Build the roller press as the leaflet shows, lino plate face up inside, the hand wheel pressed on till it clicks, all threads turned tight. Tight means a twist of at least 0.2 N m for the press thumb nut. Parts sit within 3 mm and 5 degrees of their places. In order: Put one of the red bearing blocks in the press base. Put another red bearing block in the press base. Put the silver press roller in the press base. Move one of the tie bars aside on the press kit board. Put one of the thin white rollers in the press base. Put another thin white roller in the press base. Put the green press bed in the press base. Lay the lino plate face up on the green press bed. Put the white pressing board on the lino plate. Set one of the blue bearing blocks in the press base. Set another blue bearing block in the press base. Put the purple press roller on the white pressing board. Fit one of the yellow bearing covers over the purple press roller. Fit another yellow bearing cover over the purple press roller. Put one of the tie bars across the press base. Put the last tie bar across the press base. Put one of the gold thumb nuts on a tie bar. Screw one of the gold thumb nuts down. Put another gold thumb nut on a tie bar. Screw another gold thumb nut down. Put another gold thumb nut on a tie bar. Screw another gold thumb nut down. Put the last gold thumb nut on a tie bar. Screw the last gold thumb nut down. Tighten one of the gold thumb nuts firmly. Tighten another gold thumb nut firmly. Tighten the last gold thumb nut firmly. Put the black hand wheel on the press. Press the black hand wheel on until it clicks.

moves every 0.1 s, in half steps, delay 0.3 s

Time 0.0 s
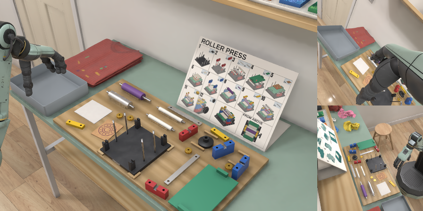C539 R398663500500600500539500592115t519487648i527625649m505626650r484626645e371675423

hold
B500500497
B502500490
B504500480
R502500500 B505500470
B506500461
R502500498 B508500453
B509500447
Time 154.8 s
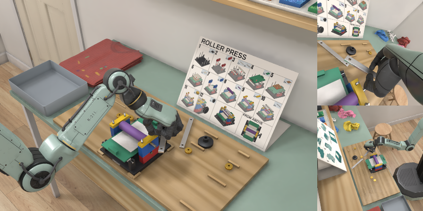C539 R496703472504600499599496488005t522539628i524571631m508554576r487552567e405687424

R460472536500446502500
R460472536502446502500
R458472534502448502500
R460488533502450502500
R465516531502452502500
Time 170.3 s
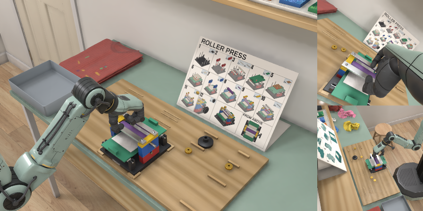C539 R466700480501600505571496570014t522532628i523580630m508552589r487548580e390692411

Rt501493509i498510512
Rt501481519i496527519
Rt502464517i498536514
Rt500468510i499529505
Rt498477501i501514500
Rt496490499i500507499
Rt497494498
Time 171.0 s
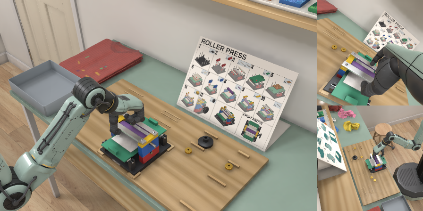C539 R466700480501600505571496571049t523512647i519608650m508552589r487549580e391692411

hold
R500496500t499504501i500497501
R502486500t500509501i500493501
R510478500498502500500t500511501i500490501
R518472500498506500500t500509500i500490500
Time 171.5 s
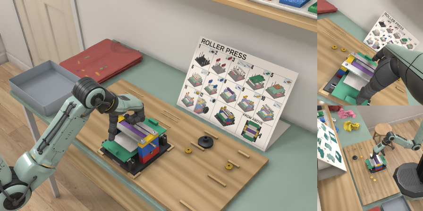C539 R466700480501600505571496571082t520487647i519624649m508552589r487549580e391692411

R533474501500510500500t500507500i500491500
R547484500500514500500t500505500i500491500
R557494500500516500500i500490500
R562504499498518500500t500502499i500489500
R562508499498518498500t500505500i500489500
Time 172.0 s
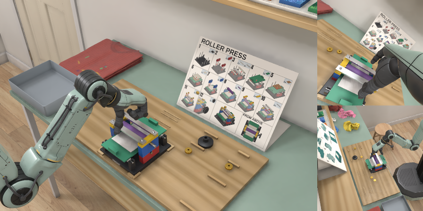C539 R471694480501600504574496567061t520501650i520610650m508552589r487549580e396691414

R559508500498518498500t500509500i500489500
R559508500500518498500t500511500i500489500
R559508500500518498500t500510500i500489500
R559508500498518498500t500510500i500495500
R559508500498518498500t500511500i500495500
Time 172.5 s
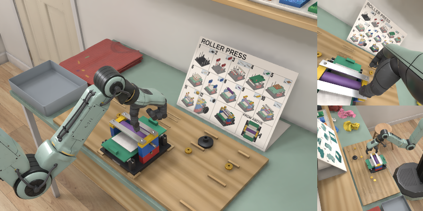C539 R487695480502600503584497554046t520508649i520593650m508552589r487549580e405688419

R559510500498518498500t500511500
R559512500498518498500t500500499
R557518500500518498500t501508498i502490498m500500499r500500498
R551526501500516498500t500501500i500500499m500500501r500499500
R543538501500512498500t500503500i500502500r500500501
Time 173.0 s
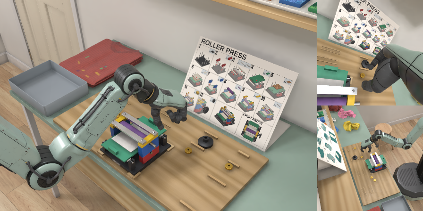C539 R504697480503600502592497540023t519525649i520582650m508552589r487549580e413684424

R531550500498510498500t500499501i499504501r500500501
R516558499t500510498i501490498m500500498r500501498
R506558499500502498500t501520495i503479494m500499496r500500496
R502556498t500501501i500503501m499500500r500500501
R500548500i498512503r500500502
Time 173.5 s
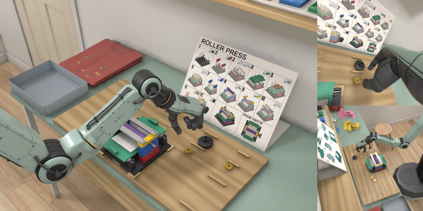C539 R517707480503600500596497526019t520528648i520581650m508552590r487548580e418682426

R498536500t499490503m500501502r500500502
R498526500
R498516500
R500506500
R500502500
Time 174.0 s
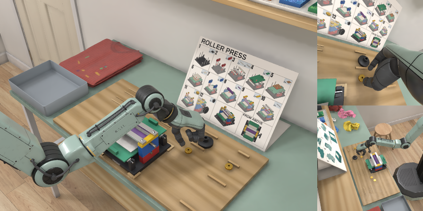C539 R518719480503600501597497526015t520532649i520580650m508552589r487549580e416683424

hold
hold
R500518500
R498534500
R498536500
R500526500
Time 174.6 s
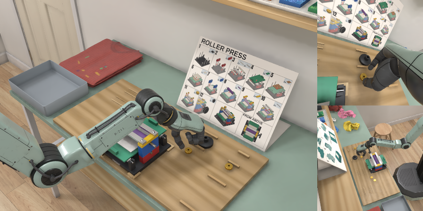C539 R518721480504600501597496526017t519531649i520582650m508553589r487549580e415684424

R500514500
R500504500
hold
Rt500499500
Rt500503500i500497500
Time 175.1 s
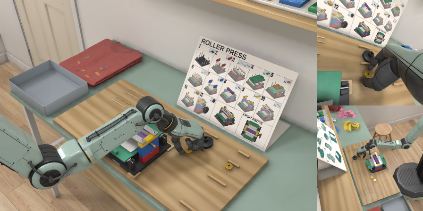C539 R518728480504600501597496526017t519531649i520582650m508553589r487549580e414684423

Rt500506500i500494500
Ri501494500
Rt500506500i501494500
Rt500506500i501494500
Rt500503499i500497499
Rt501508497i501493497m500500498r500500498
Rt501512496i502488496m500500496r500500496
